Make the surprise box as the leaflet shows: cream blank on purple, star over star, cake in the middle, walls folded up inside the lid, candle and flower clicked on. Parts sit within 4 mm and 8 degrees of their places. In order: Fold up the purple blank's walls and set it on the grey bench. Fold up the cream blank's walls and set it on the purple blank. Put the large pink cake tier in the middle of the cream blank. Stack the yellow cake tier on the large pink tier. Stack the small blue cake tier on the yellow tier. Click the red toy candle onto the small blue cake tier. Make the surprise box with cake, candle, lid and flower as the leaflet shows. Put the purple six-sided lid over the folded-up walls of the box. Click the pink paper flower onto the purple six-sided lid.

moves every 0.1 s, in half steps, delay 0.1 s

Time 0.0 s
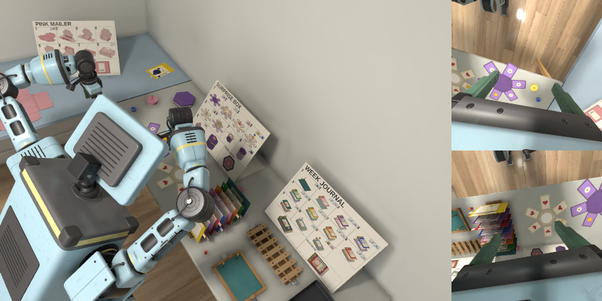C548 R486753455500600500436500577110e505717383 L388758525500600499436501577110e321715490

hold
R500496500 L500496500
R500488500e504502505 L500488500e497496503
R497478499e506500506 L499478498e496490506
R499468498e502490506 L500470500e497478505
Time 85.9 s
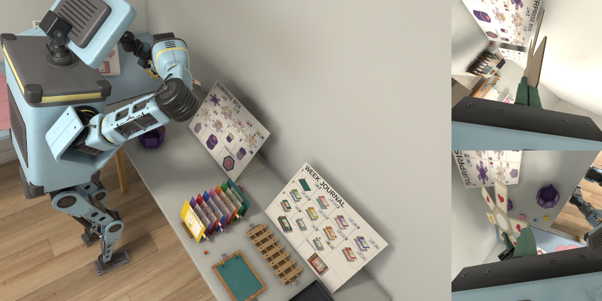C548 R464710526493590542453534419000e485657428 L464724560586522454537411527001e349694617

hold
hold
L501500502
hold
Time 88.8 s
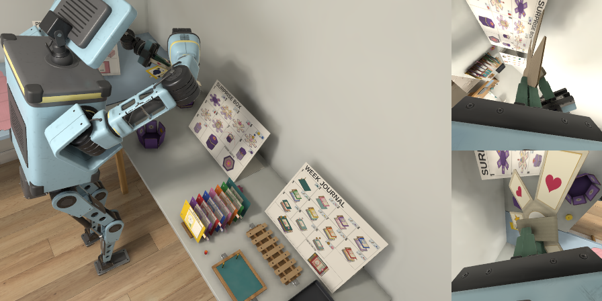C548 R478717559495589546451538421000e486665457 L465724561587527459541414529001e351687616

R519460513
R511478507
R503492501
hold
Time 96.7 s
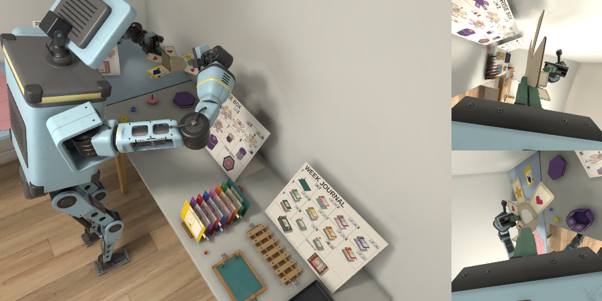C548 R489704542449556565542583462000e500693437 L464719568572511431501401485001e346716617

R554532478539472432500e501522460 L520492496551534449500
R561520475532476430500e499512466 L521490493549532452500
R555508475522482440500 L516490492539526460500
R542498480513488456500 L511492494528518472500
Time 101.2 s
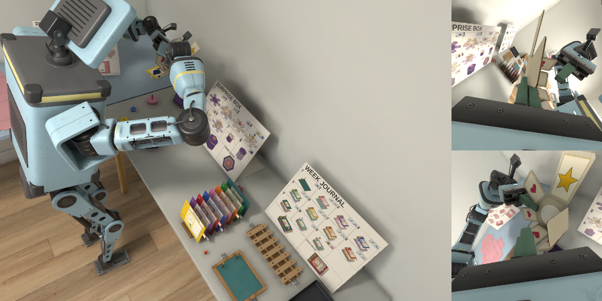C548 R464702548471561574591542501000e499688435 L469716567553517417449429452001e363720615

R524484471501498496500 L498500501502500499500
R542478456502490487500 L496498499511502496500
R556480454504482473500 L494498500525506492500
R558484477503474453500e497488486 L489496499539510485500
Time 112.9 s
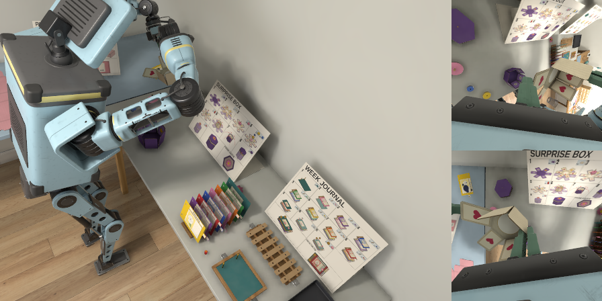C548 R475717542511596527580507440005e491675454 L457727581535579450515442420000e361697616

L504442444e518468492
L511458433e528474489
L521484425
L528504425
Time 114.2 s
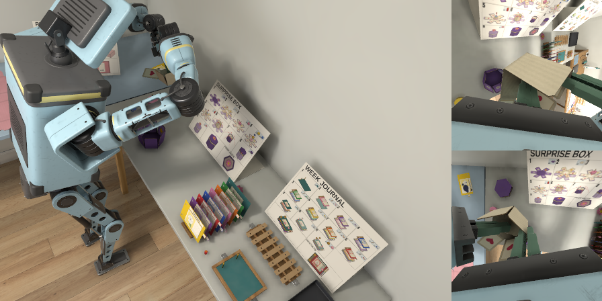C548 R475717542512596526580507440005e491675454 L467728553536579450515443419000e377694611

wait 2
L500496500
L497482497
L495464491
L491444486
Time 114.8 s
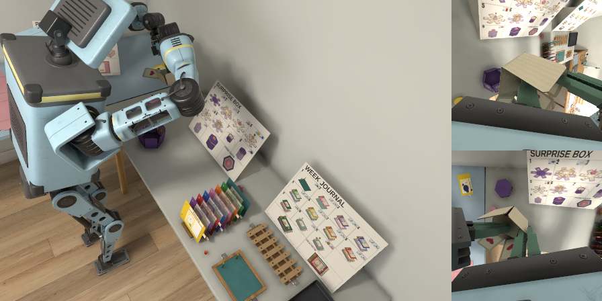C548 R475717542512596527580507440005e491675454 L467725552536579450515443419000e377693611

L489434485500502500500
L489440487e496468495
L492458490e498474494
L496480495e499486496
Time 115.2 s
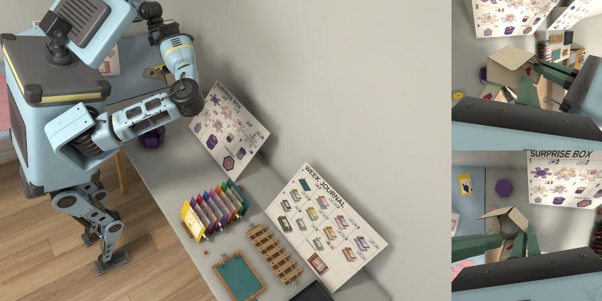C548 R475717542511596527580507440005e491675454 L465712549536579450514443419000e377686610

hold
L501502502
hold
hold
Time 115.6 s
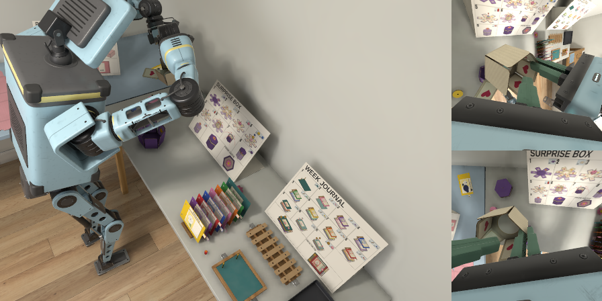C548 R475717542511596527580507440005e491675454 L465710549536579450514443419000e377685609

hold
hold
L498498501
hold
hold
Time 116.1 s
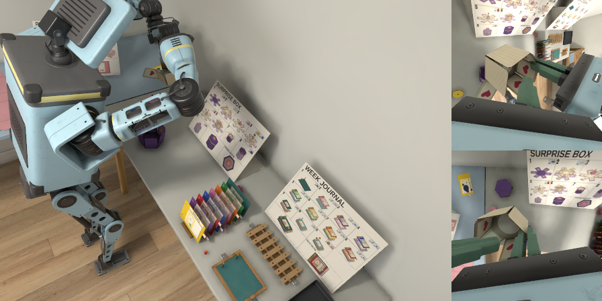C548 R475717542511596527580507440005e491675454 L464710549536579450514443419000e377685609

hold
L497504518501500502500
L494506534
L490500539503500501500
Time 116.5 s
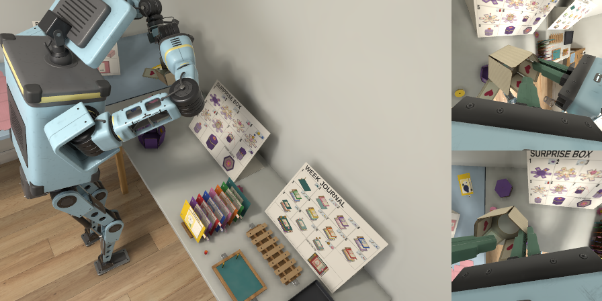C548 R475717542511596527580507440005e491675454 L464711552535579450515443419000e376685609

L488492534
R502500499499500503500 L489480518501498502500
R504504499500504506500 L491472511499496504500
R511510501503512520500 L492472528499486511500
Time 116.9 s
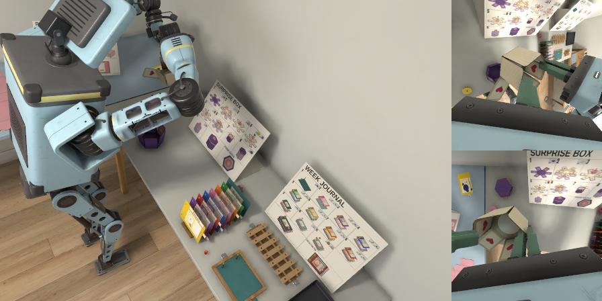C548 R475717542510596526580508440005e491675454 L461708557534580451516444419000e373685611

R520516502503520535500 L490482552503476520500
R523524501504528549500 L488504559508466529500
R528528501506534561500 L487522555513460534500
R527532499505536566500 L481522551522458533500
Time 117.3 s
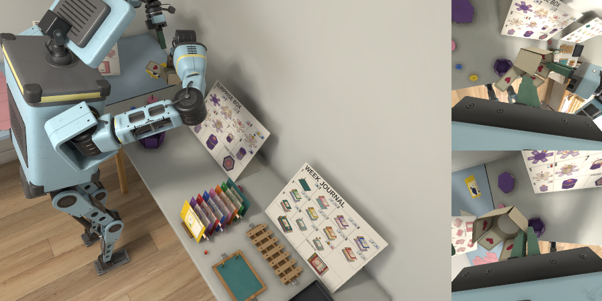C548 R479721542486595529562531428005e494682452 L459706568529587461542452423000e371681610

R521530499506536561500 L475512551527462531500
R513522500505528547500 L475500544525472523500
R509516501503518533500 L482494535520482515500
R503508503501510516500 L492494522511492507500
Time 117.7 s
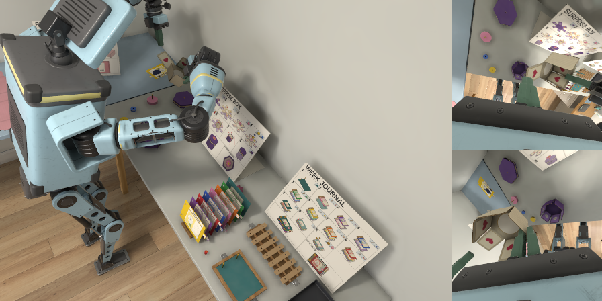C548 R484727542457582539526552418005e498696446 L454708579518597484568475431000e371674608

R501502502 L498498507503498503500
R500500500500500500500
hold
L499504498
L503522497e496500501
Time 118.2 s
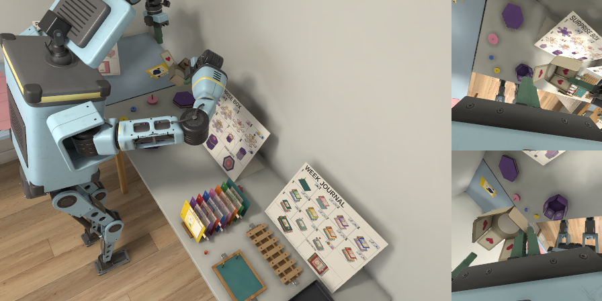C548 R484727542454579540521553418005e499698445 L453707580516598487570479432000e372672607

L507542496501498502500e501510504
L513552487501496502500e511516503
L522550478
L535512465498498501500
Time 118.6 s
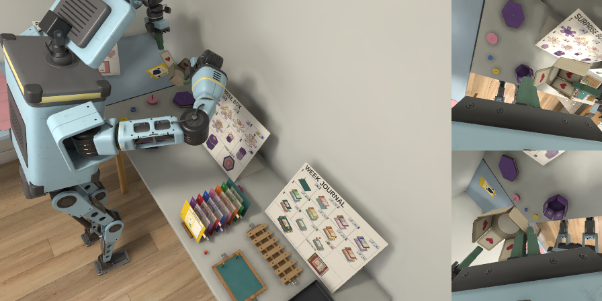C548 R484727542454579540521553418005e499698445 L454715579516598487571480433000e373674607

L546476455
L554468448
L559488442
L558516445
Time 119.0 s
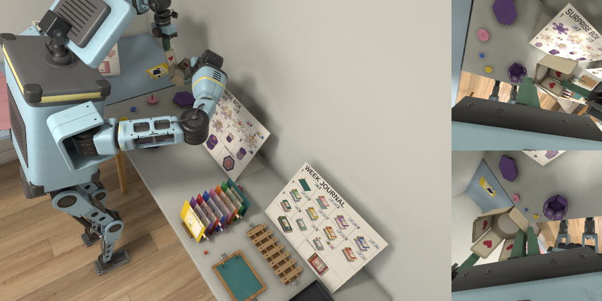C548 R484727542454580540521553418005e499698445 L464713570515598487572480434000e383672601

L552538453
L539558466
L526568477
L511560488
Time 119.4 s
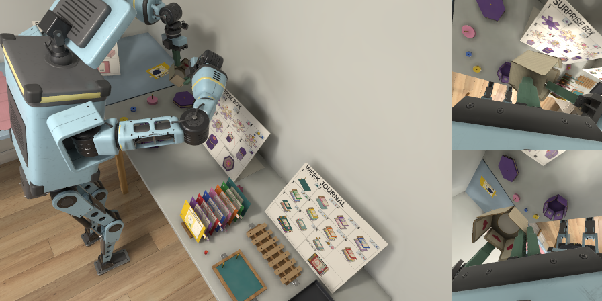C548 R484727542454580540521553418005e499698445 L475721560515598487572480434000e395675595

L501544497
L499524503
hold
hold
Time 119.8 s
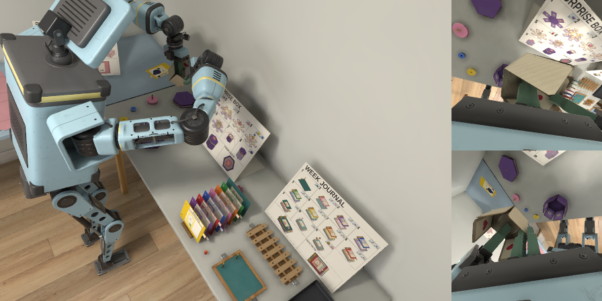C548 R484727542454580540521553418005e499698446 L477731558516598487572480433000e397679595

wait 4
L502500499
L508486493
L514470485
L522452478
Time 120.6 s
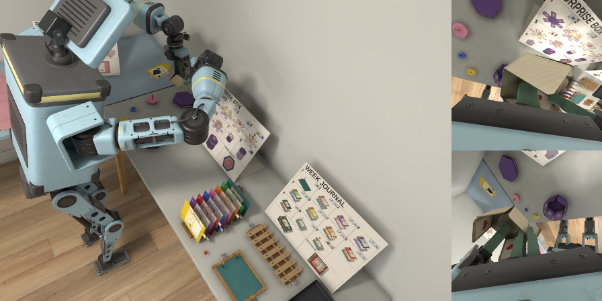C548 R484727543454580540521553418005e499698445 L477730558516598487572480433000e398679594

L527442472
L525448475
L517464482
L508482493
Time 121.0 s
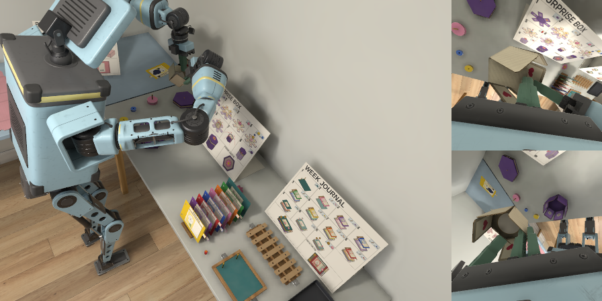C548 R484727542454579540521553418005e499698445 L483719553516598487572480433000e403674587

hold
hold
hold
hold
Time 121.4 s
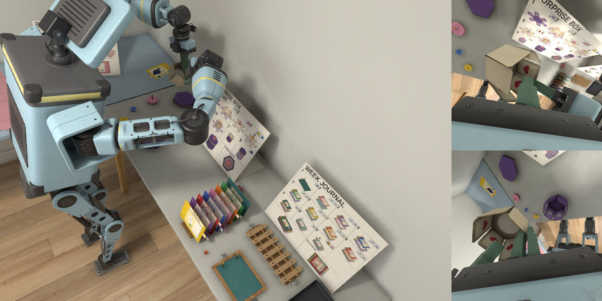C548 R484727542454579540521553418005e499698445 L484716552516598488572480433000e404674586

hold
hold
hold
L491492511501500502500e489492506
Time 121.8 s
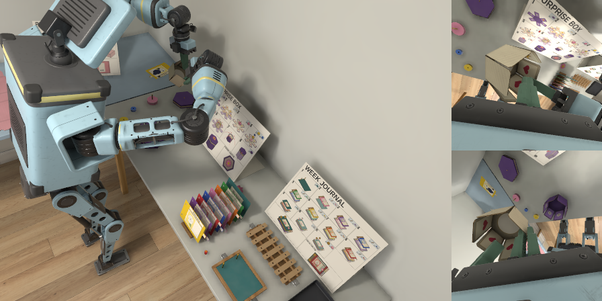C548 R484727542454579540521553418005e499698445 L484716552516598488572480433000e403674586

L480482523e481486513
L475478527e476484516
L480474522e481488513
L492468509e494490500
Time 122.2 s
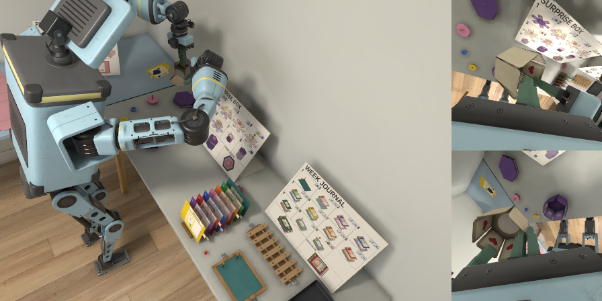C548 R484727542454579540521553418005e499698445 L480713556515598488572481434000e400671588

Re499492498 L501454497e503482484
L488436508e491472491
L467420528
L457416542
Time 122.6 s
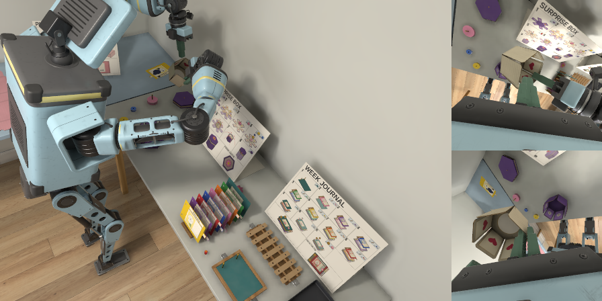C548 R484727542454579540521553418005e499697445 L478703557515598488572481434000e398667587

L457416542
L466436530
L479458520
L491482509501502502500
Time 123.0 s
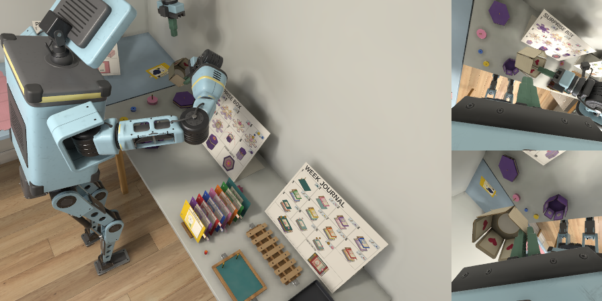C548 R484727542454580540521553418005e499697445 L469685565515598487572480434000e391661589

hold
L500500500
hold
R497502499 L498502501
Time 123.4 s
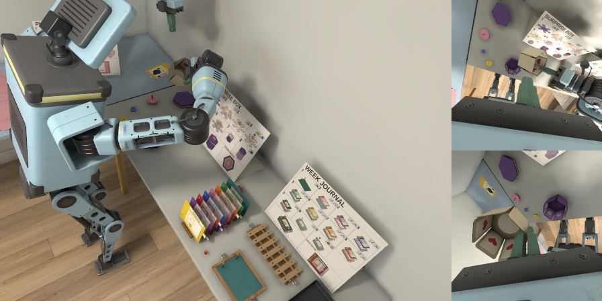C548 R484727542454579540521553418005e499697445 L468683567515598487572481433000e391660588

R487512494497496497500 L485514507500508500500
R474528485493492492500 L467530515503518501500
R453546478491488484500 L444550529503530503500
R437560470487484481500 L428566537505540503500
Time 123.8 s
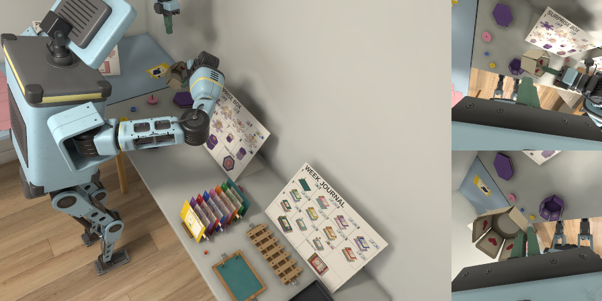C548 R480732540456583535527549417005e499698445 L463688569512598487565482426000e388662592

R429570465484480478500 L417576540507546502500
R424576462483480474500 L411580542508550504500e425546559
R422578463482482472500 L410582545508550504500e422546551
R422578463482482472500 L410582545508550504500e420550546
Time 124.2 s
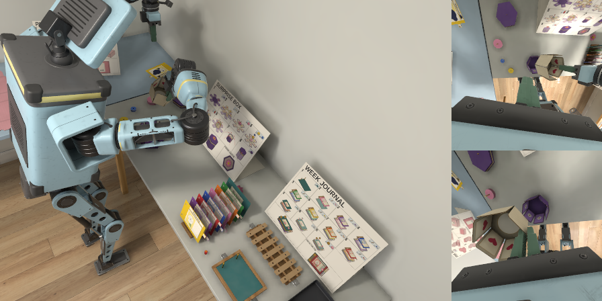C548 R464747532469593520546533418005e499697445 L444705578505599489535488407000e373671606

R422580461485482473500 L412586546508550504500e422552539
R424576462487484473500 L412584546509550501500
R432568466487486475500 L411580544509550501500
R439560470488488477500 L413582544509550501500
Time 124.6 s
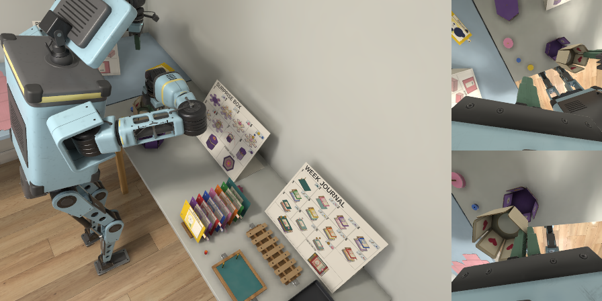C548 R447765523488599506561512422005e497697455 L424724588500600494497494400000e355683615

R454544477492490482500 L420578544508546499500
R470530487494494489500 L427570539506542500500
R485514492498496494500 L444552529506532500500
L464534518504522499500
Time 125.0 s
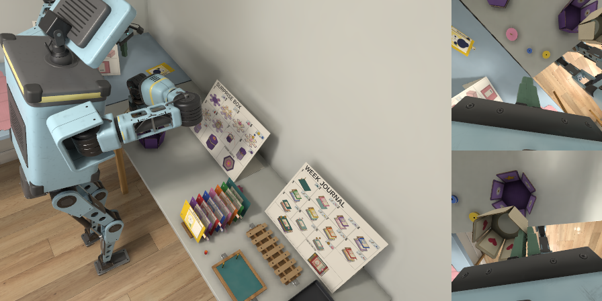C548 R438774519500600500567500426005e492698467 L407740596499600499464498407000e335694617

R502500499500500500500 L484516508502512499500
L494506502
hold
hold
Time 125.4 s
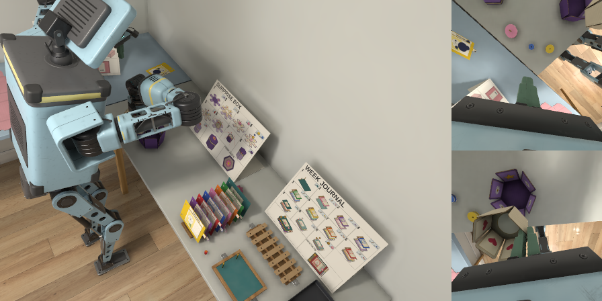C548 R438774519500600500567500426005e492698467 L404743598500600500457500410000e329697616

R518502509
R540506518499502503500
R559512525e509504482
R565518529499504503500 L503500501
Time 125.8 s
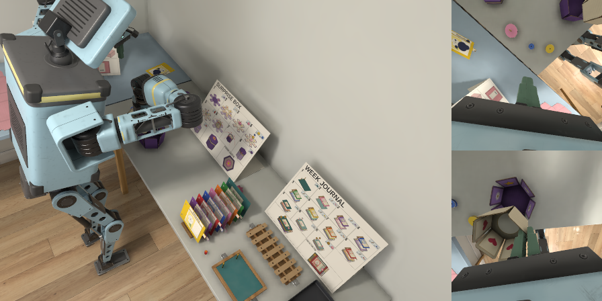C548 R444775522499600499567500425005e493699466 L403743598499600500457500410000e329697616

R550534523
R530554513
R513568506
R503574501
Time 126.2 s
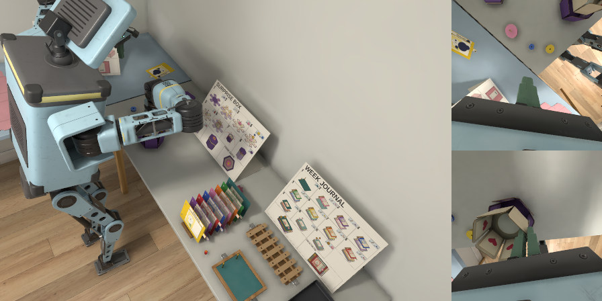C548 R453784526498600499565501424005e494704464 L404743598499600500457500410000e329697616

R499570498
R500560500
R498546501
R498536501
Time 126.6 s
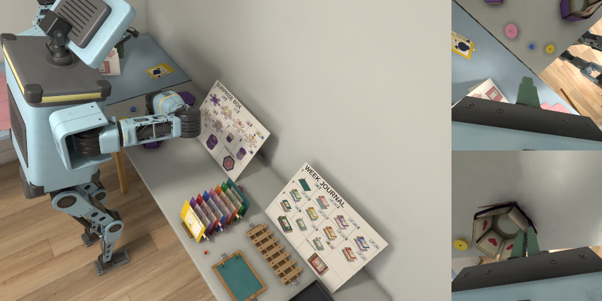C548 R453799526498600499565501424005e492713466 L404743598499600500457500410000e329697616

R500520500
Re499496503
hold
hold
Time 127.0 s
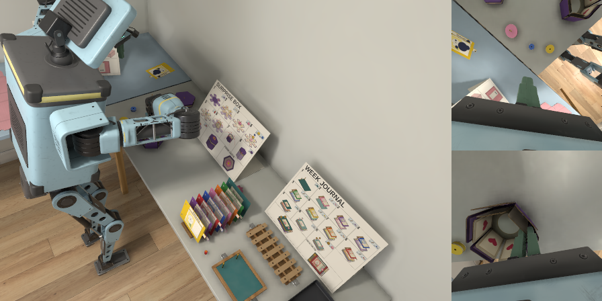C548 R453802526498600499566501424005e492716467 L404743598500600500457500410000e329697616

R500506500
R500510500499502498500
R499508498
hold
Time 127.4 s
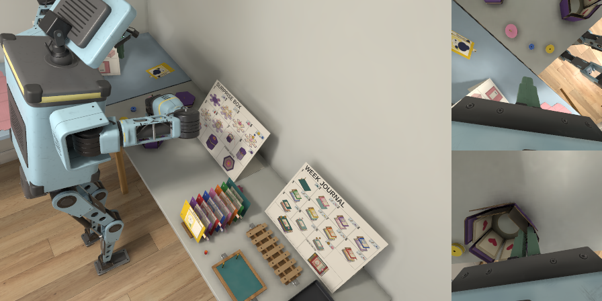C548 R453803526499600499565500424005e491716467 L404743598499600500457500410000e329697616

R500504500
hold
R500504500499500498510 L503502501500498500510
R500504500499500498508 L512518504500484500506
R500500500 L526538508500466500504
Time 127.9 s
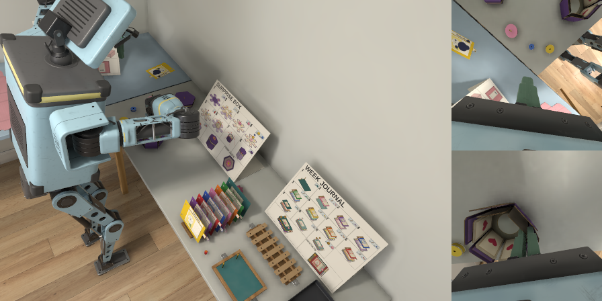C548 R453803526499600499565500424007e491716467 L404744598499600500457500410005e329697616

R500480500 L542560513498446501500e538506506
R502458499 L557580519498428501508e553512508
R506436492500498500500 L566594522500416500500e563520506
R515420480500492500500 L570600521500410500505e571526504
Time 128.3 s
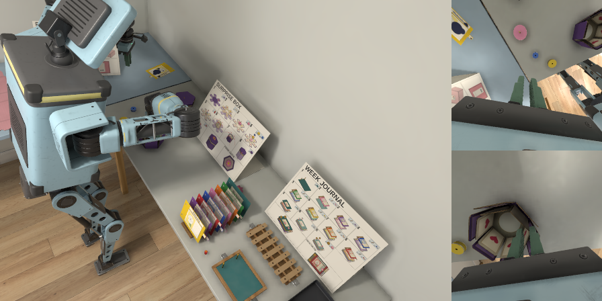C548 R453799526499600499565500424013e492713467 L412756601499600499495499400014e337699618

R533420453500478500500 L570600521500410500500
R552432422498468501500 L566600520500414500504
R561434412498464501500 L558590516502422499500
R563436410500462500500 L546580512502430499500
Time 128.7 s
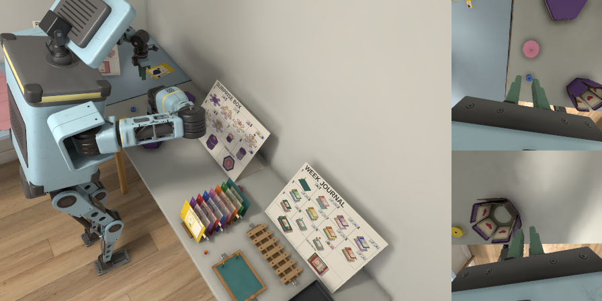C548 R460782516500600499575500434013e497702453 L427778606498600499559500419023e353706618

R562436408500460500500e507458375 L533572510499440498500
R562436408498460501500e496462375 L522562508499450498500
R562436408498462501500e486472376 L509536503502470499500
R563436410498462501500
